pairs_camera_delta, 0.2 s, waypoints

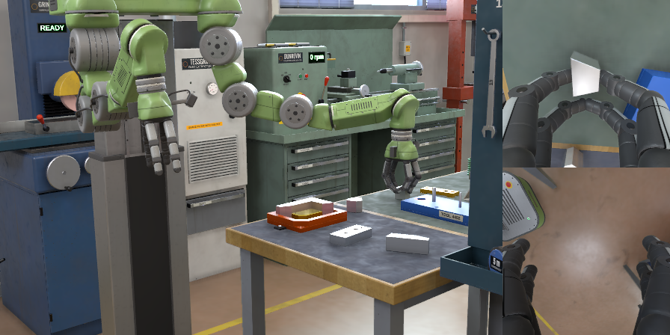R -184 -8 1352, 13 98 15, 26 11 -96, 126, tips 18 -74 147, 18 74 147, -18 74 147, -18 -74 147. L 443 65 1928, 2 98 19, 69 12 -71, 23, tips 19 19 146, 18 -21 146, -18 -5 141, -18 4 141. Base. Camera 476, -3 -98 -19

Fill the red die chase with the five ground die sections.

R: position x=+0 y=+0 z=+0 rotation rx=+0.0 ry=+0.0 rz=-0.1 | L: position x=-2 y=-20 z=-5 rotation rx=+0.4 ry=-0.5 rz=-0.3 grip=-15 thumb thumb_x=-1 thumb_y=-34 thumb_z=-20 index index_x=+0 index_y=+48 index_z=-31 middle middle_x=+0 middle_y=+30 middle_z=-21 ring ring_x=+0 ring_y=-30 ring_z=-21 | base forward=+0 left=+0 turn_left=+0.0
